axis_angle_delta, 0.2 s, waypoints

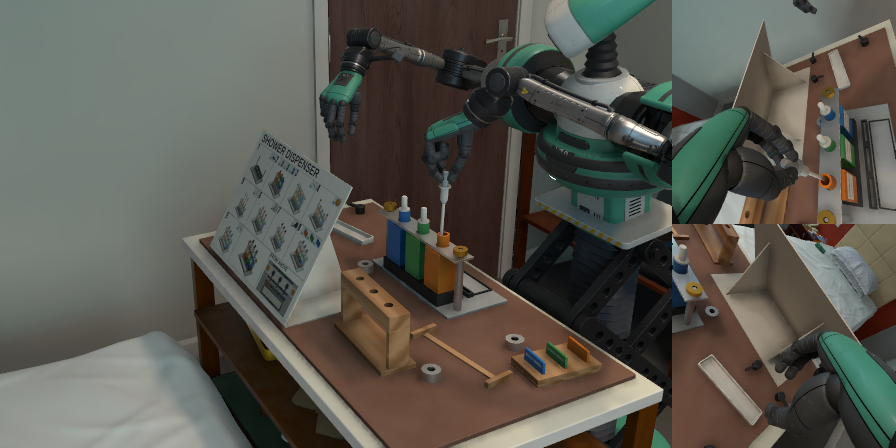R 420 -390 1056, 0 0 -100, 86 50 0, 37, tips 15 21 124, 24 73 125, 6 73 125, -10 40 67, -21 39 60. L 428 24 1091, 3 -3 -100, -50 86 -4, 3, tips 15 -36 124, 24 -54 125, 6 -54 125, -10 -43 56, -22 -42 51. Base. Camera 1271 1227 1627, -42 -82 -40, -89 46 -1

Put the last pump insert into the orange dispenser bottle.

right position: 0.0 0.0 0.0; gripper: 3.7; thumb: 0.0 0.0 0.0; index: 0.0 0.0 -0.1; middle: 0.0 -0.1 0.0; ring: -0.1 0.0 0.0; little: -0.1 0.0 0.0
left position: 0.0 0.1 -3.4; rotation: 0.45 0.89 -0.11 1.3; gripper: 0.0; thumb: 0.1 -1.0 -0.4; index: -0.2 0.6 -0.2; middle: 0.0 0.5 -0.2; ring: 0.0 0.1 0.1; little: 0.1 0.0 0.0
